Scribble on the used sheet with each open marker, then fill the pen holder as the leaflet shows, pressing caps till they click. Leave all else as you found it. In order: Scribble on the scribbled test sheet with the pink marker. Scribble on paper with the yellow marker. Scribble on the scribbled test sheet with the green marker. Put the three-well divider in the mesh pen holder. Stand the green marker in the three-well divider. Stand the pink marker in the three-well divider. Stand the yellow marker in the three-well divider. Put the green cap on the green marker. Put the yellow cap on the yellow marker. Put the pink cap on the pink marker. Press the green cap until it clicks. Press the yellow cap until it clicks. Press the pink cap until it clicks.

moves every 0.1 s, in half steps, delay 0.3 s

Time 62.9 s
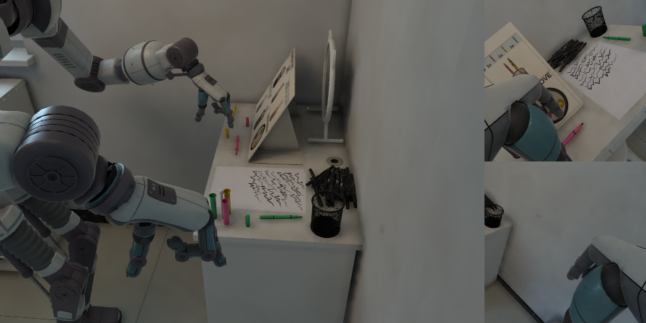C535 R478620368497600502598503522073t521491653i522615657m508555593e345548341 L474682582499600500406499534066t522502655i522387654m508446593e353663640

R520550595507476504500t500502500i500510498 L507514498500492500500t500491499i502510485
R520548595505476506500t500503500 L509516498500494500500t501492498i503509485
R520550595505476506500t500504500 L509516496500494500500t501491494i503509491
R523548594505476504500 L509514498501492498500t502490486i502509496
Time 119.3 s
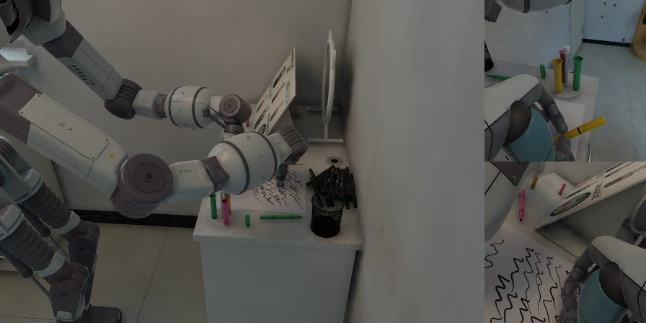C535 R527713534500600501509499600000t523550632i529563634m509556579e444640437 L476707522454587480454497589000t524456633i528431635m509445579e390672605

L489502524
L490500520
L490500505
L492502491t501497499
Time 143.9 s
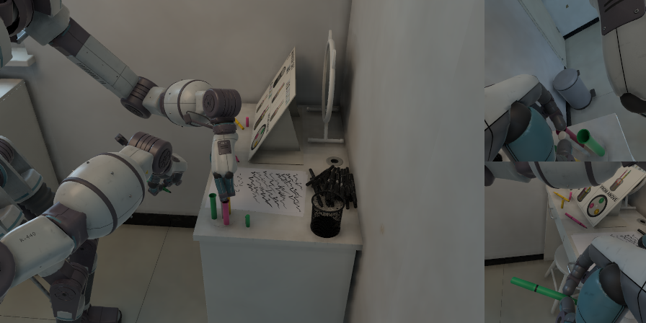C535 R441688494468594512561510579000t524545633i528569635m509556580e393628364 L483687489499600500483500599005t524460634i527425635m509445592e409665594

Lt500500499i500501499
Lt500498498i500502498m500500499
Lt501495497i501504497m500501496
Lt501493497i501506497
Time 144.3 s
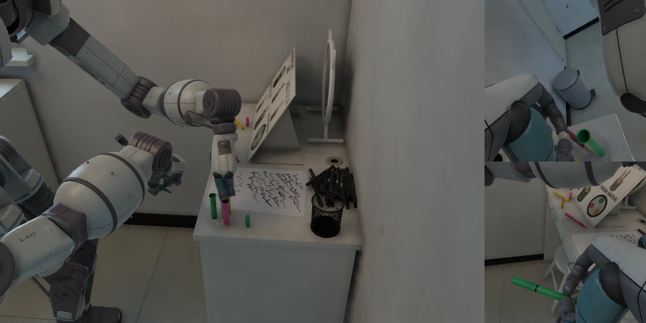C535 R441688494468594512561510579000t524545633i528569635m509556580e393628364 L483687489499600500483500599002t524459634i527429636m509445592e409665594

Lm500500496
Li501506498m500500496
Lt500494498m500500496
Lm500500496
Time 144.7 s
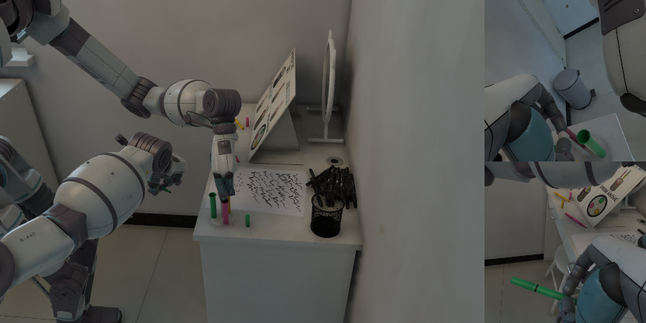C535 R441688494468594512561510579000t524545633i528569635m509556580e393628364 L483687489499600500483500599000t525458633i527429635m509446588e409665594

Li501506497m500500496
hold
L502486501m500500496
L509462498500496500500
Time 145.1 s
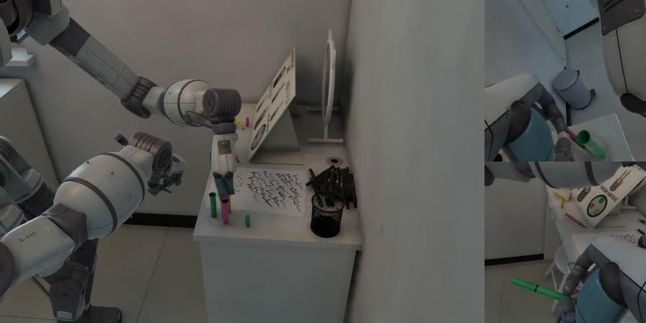C535 R441688494468594512561510579000t524545633i528569635m509556580e393628364 L483687489499600500483500599000t524458633i527430635m509446583e409665594

L526444495500486500500
L550438494500474500500t501494497m500498499
L565436492500468500500
L570436489500466500500
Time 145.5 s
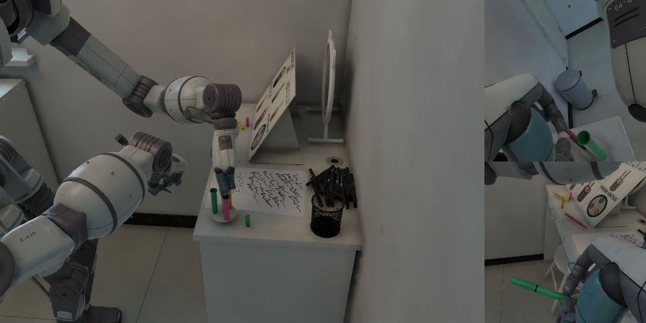C535 R441688494468594512561510579000t524545633i528569635m509556580e393628364 L486680489499600500479500598000t524458633i527430635m509446579e412663593

L569438491501464498500e550462485
L567440490501464498500e553454497
L569446493501464498500e554448499
L569452493501464498500e551448498
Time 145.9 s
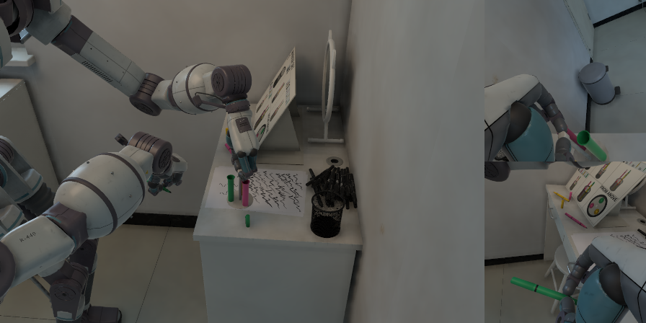C535 R441688494468594512561510579000t524545633i528569635m509556580e393628364 L503665487499600500451500587001t524458632i527430635m509444579e422657588

L569462493501464498500e542458485
L569470491499464498500
L569480491499466498500
L569486491501466498500
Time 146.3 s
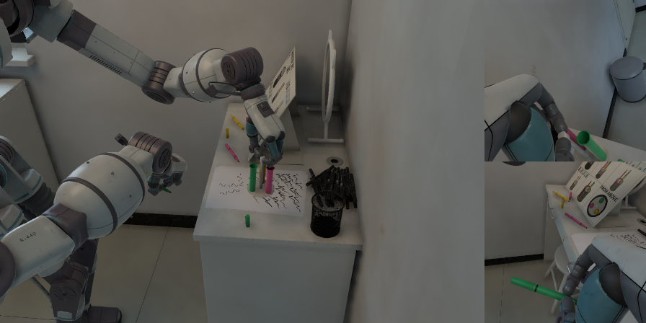C535 R441688494468594512561510579000t524545633i528569635m509556580e393628364 L516656485499600500432499573001t524458632i527430635m509444579e433646586

L569494491501464498500
L569504491501464496500
L567512490501464496500
L567516490501464496500
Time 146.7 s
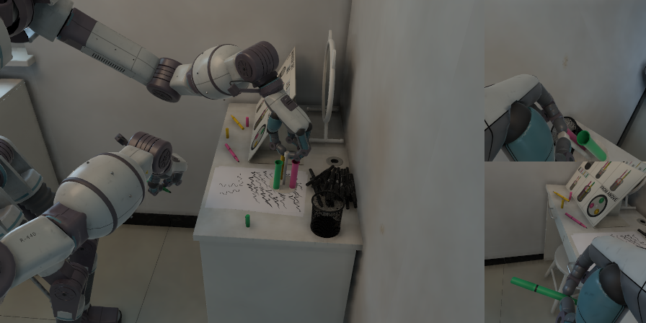C535 R441688494468594512561511579000t524545633i528569635m509556580e393628364 L531653483498600499415499553001t524458632i527430635m509444579e439641576

L569518493501464496500
L567520492501466496500t502494498
L559518492501470498500e521468464
L545512494501476498500e523460484
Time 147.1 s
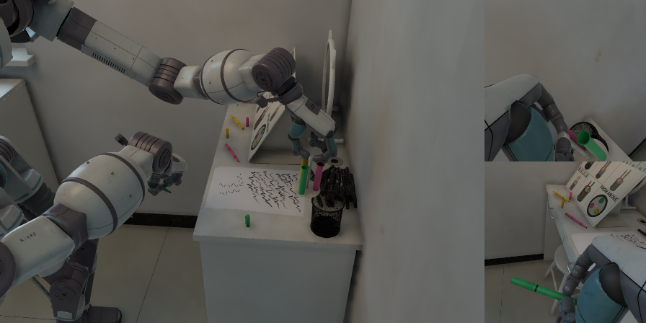C535 R441688494468594512561511579000t524545633i528569635m509556580e393628364 L546656481499600499404499528001t524458632i527430635m509444579e442637565

L527508500501486496500e516470496
Rt500503499 L510504501501494496500e506490502
hold
hold
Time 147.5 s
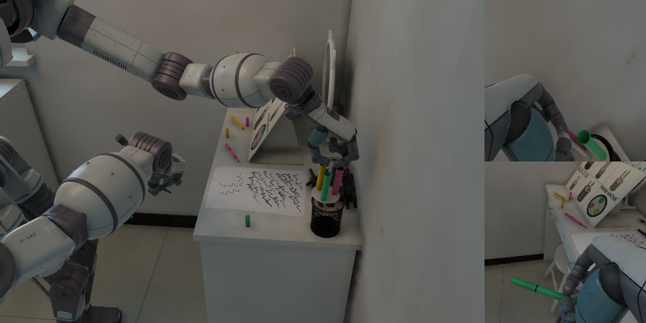C535 R441688494468594512561510579000t524545633i528569635m509556580e393628364 L556658480499600499401499510001t525458633i527430635m509444579e447629560

L501498498
hold
hold
hold
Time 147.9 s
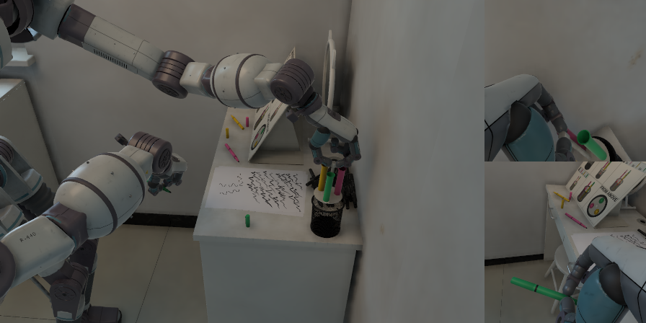C535 R441688494468594512561510579000t524545633i528569635m509556580e393628364 L556658480500600499400500509001t525458633i527430635m509444579e447629560

L500502500
hold
L499500498
hold
L500500500
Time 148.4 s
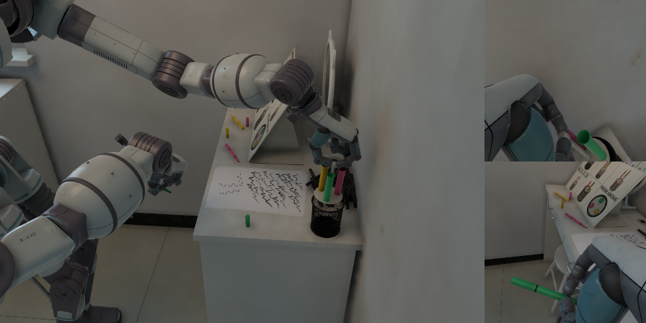C535 R441688494468594512561510579000t524545633i528569635m509556580e393628364 L556659480500600499400500510001t525458633i527430635m509444579e447630560

L498508501498500493500
L494516500497500489500
L494526500
L498530499
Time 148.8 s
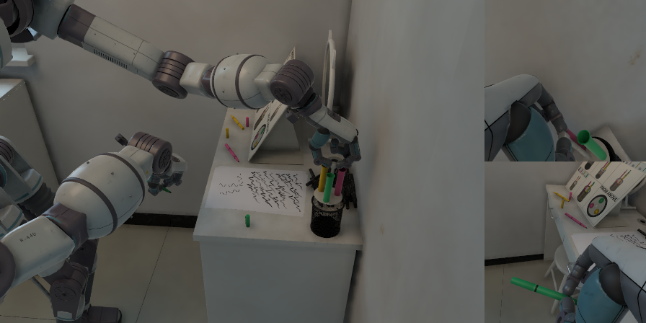C535 R441688494468594512561510579000t524545633i528569635m509556580e393628364 L556659480502600499400502510001t525458633i527430635m509444579e446631561

L498542499
L500552500
L499562502
L500562500
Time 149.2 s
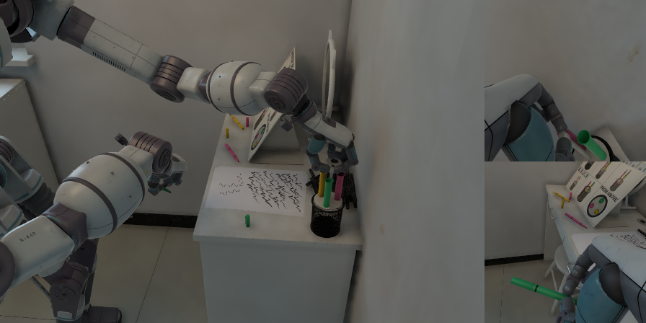C535 R441688494468594512561510579000t524545633i528569635m509556580e393628364 L555666479505600498401505509001t525458633i527430635m509444579e444635562

L500562500
L498556499e489514501
L498542499
L500524500
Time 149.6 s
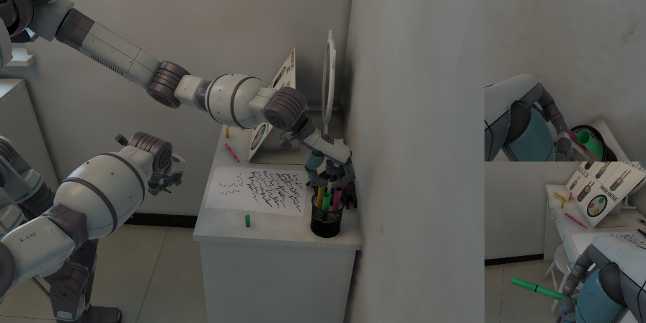C535 R441688494468594512561510579000t524545633i528569635m509556580e393628364 L556678480505600498401505509001t525458633i527430635m509444579e441639560

L500512500
hold
hold
hold
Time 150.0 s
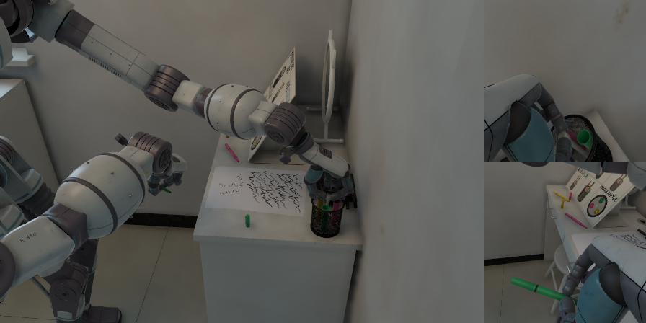C535 R441688494468594512561510579000t524545633i528569635m509556580e393628364 L556686479505600498401505509001t525458633i527430635m509444579e440641560

hold
hold
L499498502
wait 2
Lt501495499
Lt501497499i501503498
